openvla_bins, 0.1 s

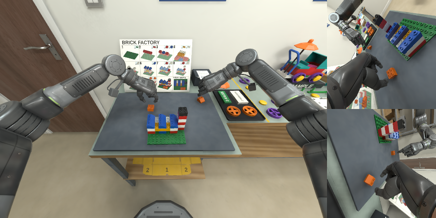R 217 -87 591, -16 25 95, -88 39 -25, 23, tips 15 20 124, 15 74 125, 6 43 74, -10 41 66, -22 39 60. L -70 -41 544, 2 49 87, -100 -6 6, 23, tips 15 -20 124, 15 -74 125, 7 -43 74, -10 -40 66, -21 -39 59. Base. Head 0 34. Camera 436, 0 -70 -72

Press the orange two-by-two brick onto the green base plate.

128 128 128 128 128 128 63 128 128 128 128 128 128 128 128 128 128 128 128 128 128 128 128 128 128 128 128 128 61 128 128 128 128 128 128 128 128 128 128 128 128 128 128 128 128 128 128 128 128
